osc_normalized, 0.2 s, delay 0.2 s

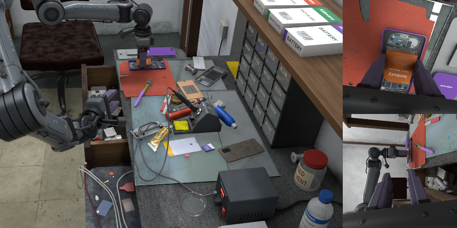R 343 -100 135, 48 87 -12, 17 -23 -96, 30. L 495 311 30, 0 0 -100, 0 100 0, 51. Base. Camera 273 -1177 902, 19 77 -61, 98 -19 7

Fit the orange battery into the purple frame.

[0.000, 0.000, 0.000, 0.000, 0.000, 0.000, 0.35, -0.001, -0.001, -0.021, 0.003, 0.007, 0.000, -0.01, 0.000, 0.000, 0.000]
